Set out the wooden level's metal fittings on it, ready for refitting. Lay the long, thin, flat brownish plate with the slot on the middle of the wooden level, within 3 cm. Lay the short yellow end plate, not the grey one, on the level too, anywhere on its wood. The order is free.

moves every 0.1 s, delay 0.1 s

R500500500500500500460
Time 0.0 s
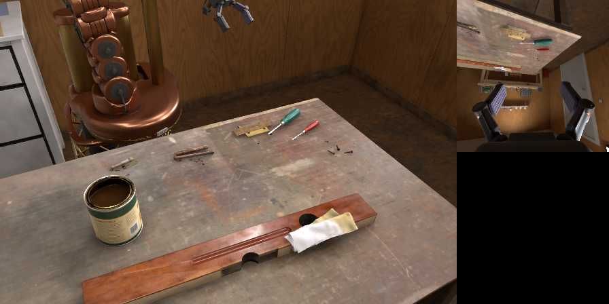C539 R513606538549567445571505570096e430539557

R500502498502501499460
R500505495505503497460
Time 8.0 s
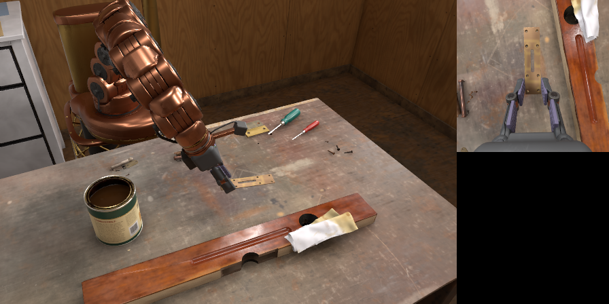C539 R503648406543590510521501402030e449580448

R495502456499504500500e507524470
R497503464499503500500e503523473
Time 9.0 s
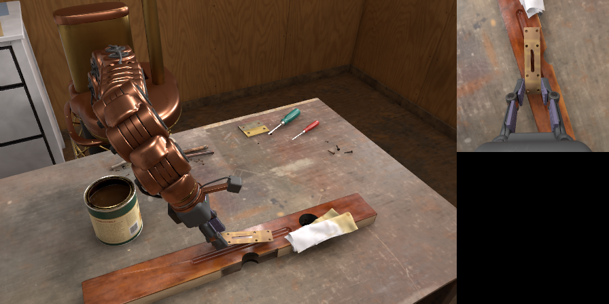C539 R499659377543590506512501401030e447604426

Re498495501
hold
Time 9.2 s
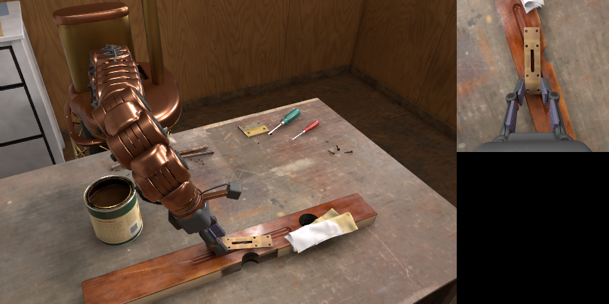C539 R499661377544590506512500401030e447603426

R500499500
R500500500
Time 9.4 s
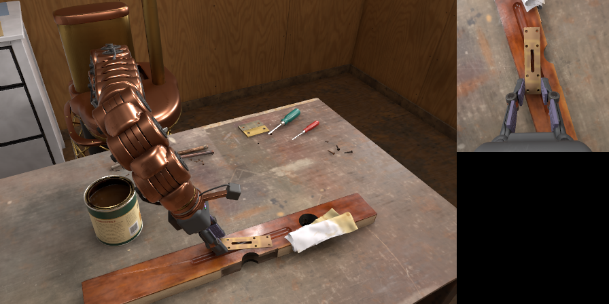C539 R499660377544590505512500401030e447603426

R500500500500500500514
hold
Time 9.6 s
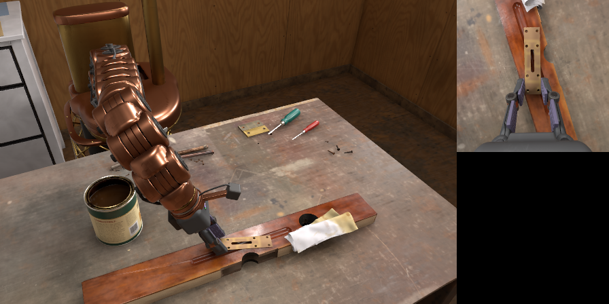C539 R499661377544590505512500401030e447603426

hold
hold
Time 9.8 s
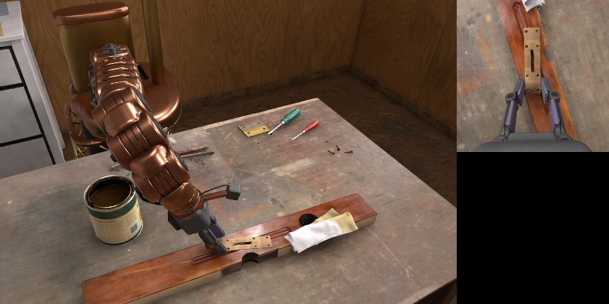C539 R499660377544590505512500401038e447603426

hold
hold
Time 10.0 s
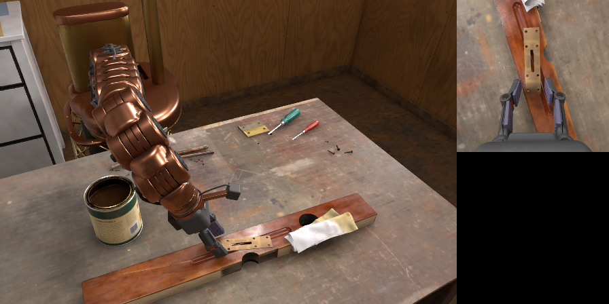C539 R499660377544590505512500401044e447603426

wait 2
R500488501500500500540
R501477502500501500540
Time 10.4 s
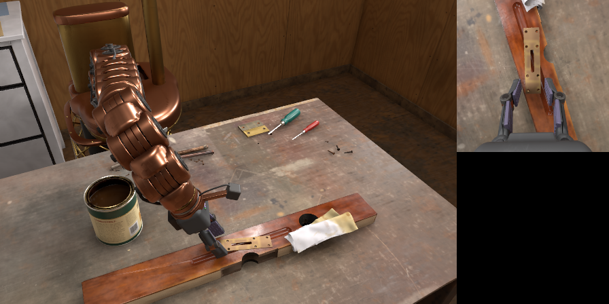C539 R499660377544590505512500401044e447603426

R502476507500502500540
R502484512500503500540e506472517
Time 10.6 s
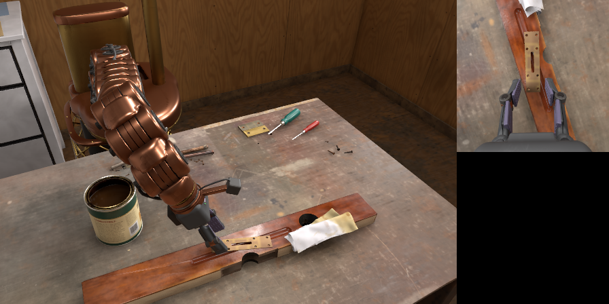C539 R499654377544590504511500401052e447599428

R502486515500504500535e507470521
R503488516500504501500e506474520
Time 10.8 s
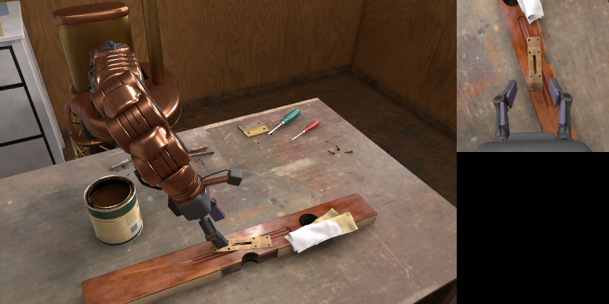C539 R500651380544590504508500400069e448593432

R502488516500505501500e504474521
R505493522501507501500e503474525
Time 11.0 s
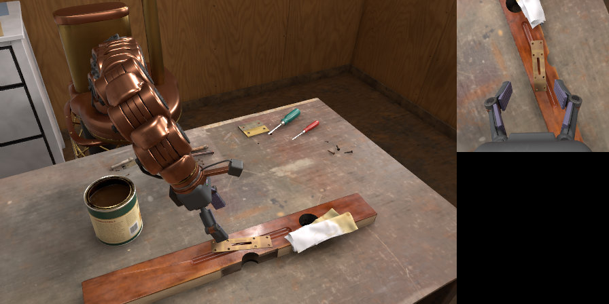C539 R500649383544590502505500400086e449587437

R506495526500508501500e500471528
R506498528500508501500e497474529
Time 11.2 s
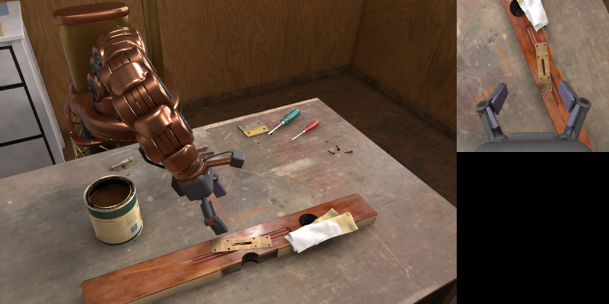C539 R502648388544590500499500400091e449581443

R506498533500509501500e496476530
R507500537501511501500
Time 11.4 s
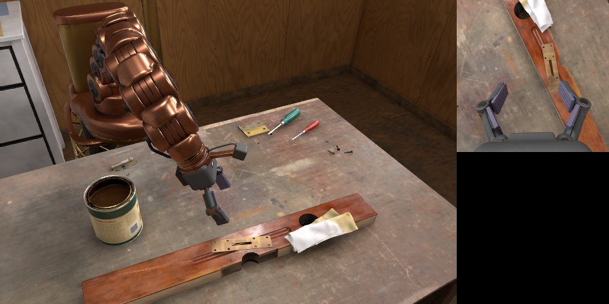C539 R503647394544590496493500400091e448576449

R508501542500512500500e491480532
R508502546500514501500
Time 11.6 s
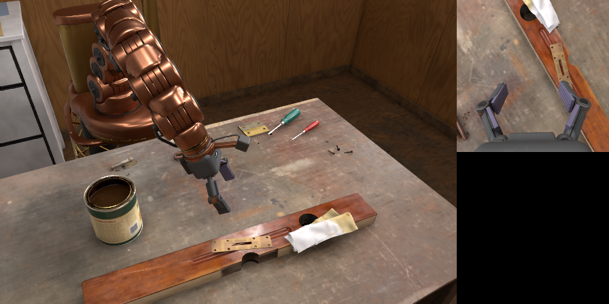C539 R505648402543590493484500401091e446571456

R512502552501514500500e491483534
R510502552501515501500e496484535
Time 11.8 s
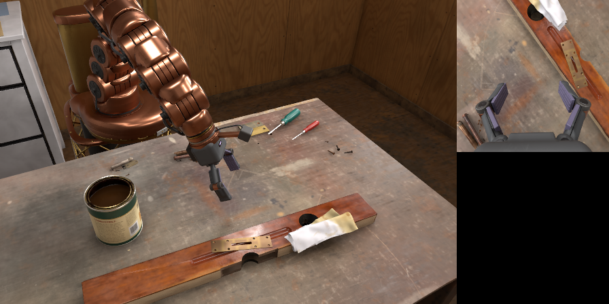C539 R507648413542590488474499403091e444567463

R511501553501515500500
R510501552501516500500
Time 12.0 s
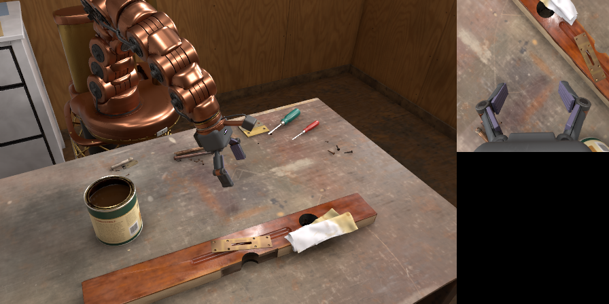C539 R510648424541590483464499407091e445563472

R509502551501516500500
R509504551501516501500
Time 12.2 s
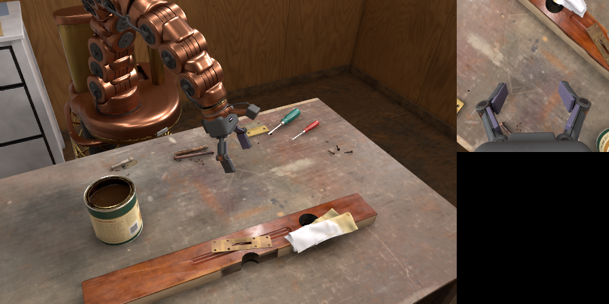C539 R512649435539590479453499412091e449559482

R509504552502515501500
R510503551502515501500
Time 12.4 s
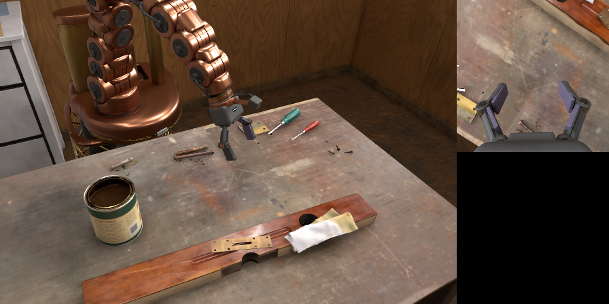C539 R515649446536590474443499418091e455556494

R509504552502516501500
R510503552501516500500
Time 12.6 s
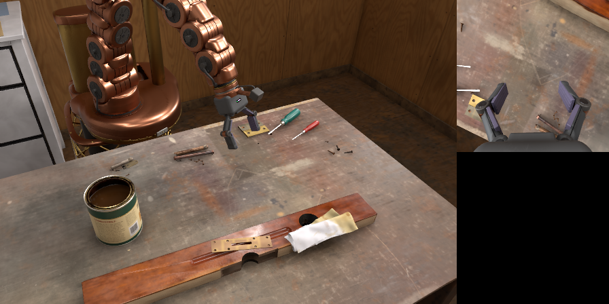C539 R517650457533590471435500424091e460555507

R510504552501516500500
R511504551501516501500
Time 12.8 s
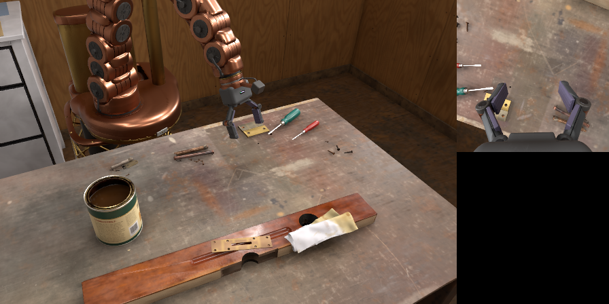C539 R519651469529590468426500433091e465555520

R511504552501516501500
R511507551501515501500
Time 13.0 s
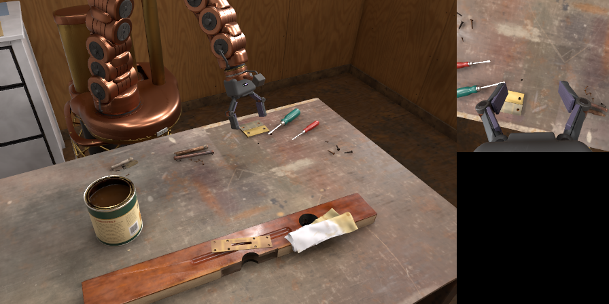C539 R521651479525590465419500442091e469557534

R510511545501513500500
R508517533501509500500
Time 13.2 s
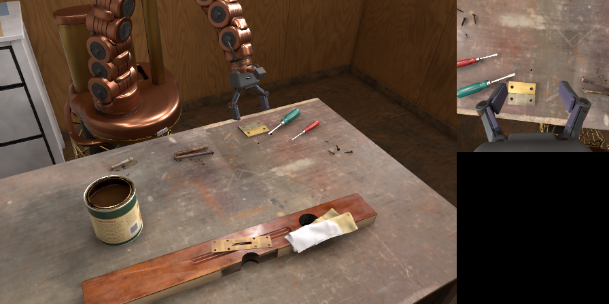C539 R523653490522590462413500451091e472560545

R504520520501506501500
R502514509
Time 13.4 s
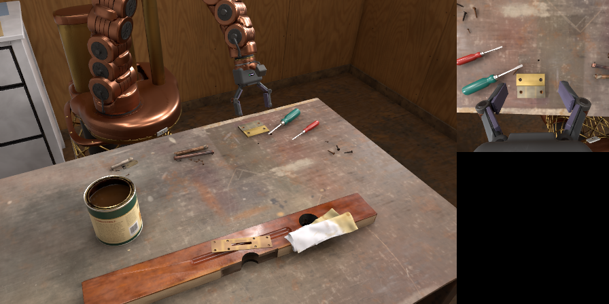C539 R525656496519590461410500456091e475564550

hold
R499500500
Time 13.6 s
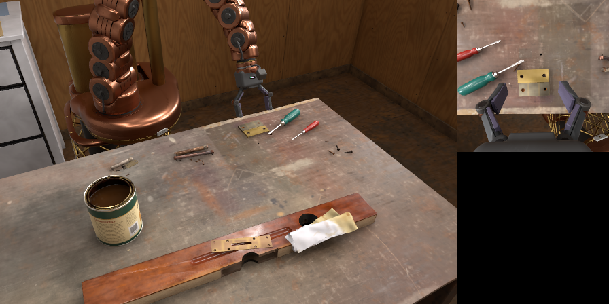C539 R525659497518590461409500458091e476565550

hold
hold
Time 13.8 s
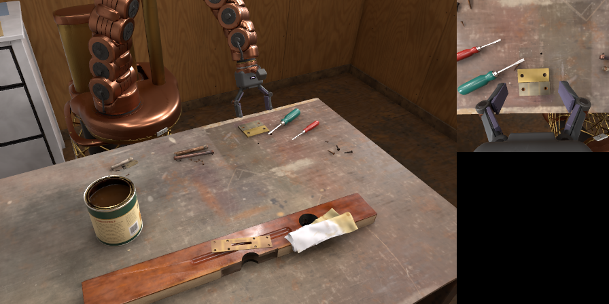C539 R525659497518590461409500457091e476565550

R501505497
R503514494
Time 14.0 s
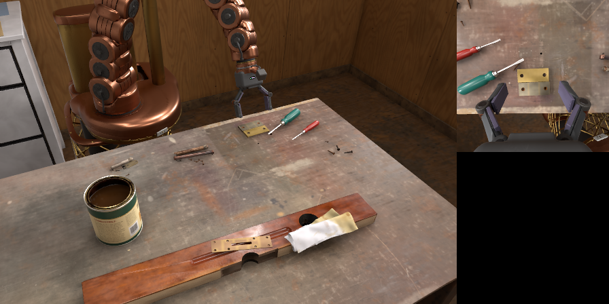C539 R525659497518590461410500457091e476565550

R504520491
R504522490
